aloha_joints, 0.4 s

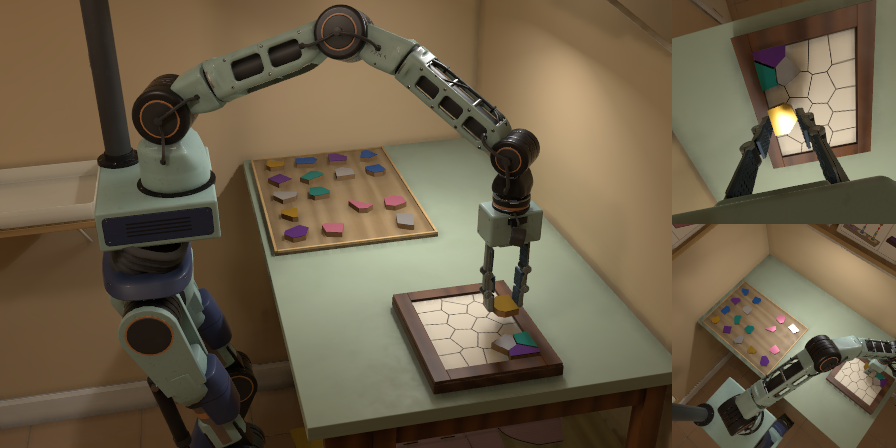R joints 16 62 -23 66 24 57 46, 586 -300 82, -1 0 -100, -100 -4 1, 43. Torso joints 415. Base. Camera 61 -1492 907, 16 87 -47, 98 -20 -3
[0.282, 1.085, -0.404, 1.150, 0.426, 0.990, 0.810, 0.31, 0.415, 0.000, 0.000, 0.000]

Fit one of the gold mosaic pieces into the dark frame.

[0.328, 1.144, -0.405, 1.057, 0.438, 1.007, 0.831, 0.28, 0.415, 0.000, 0.000, 0.000]
